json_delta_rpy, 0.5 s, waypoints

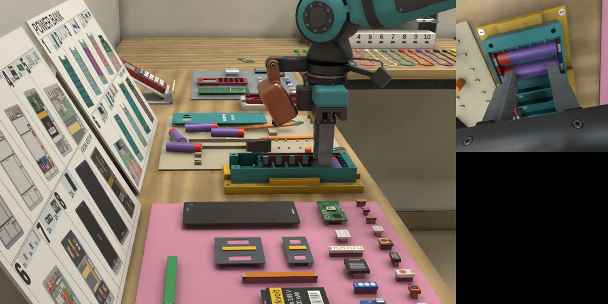R 651 -215 867, 0 0 -100, -23 97 0, 36. Camera 606 818 1208, 18 -93 -31, -98 -19 1

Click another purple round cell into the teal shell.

{"arm": {"position": {"x": 52.5, "y": -55.2, "z": 57.0}, "rotation": {"roll": 0.1, "pitch": 0.0, "yaw": -25.7}, "grip": 0.69}}
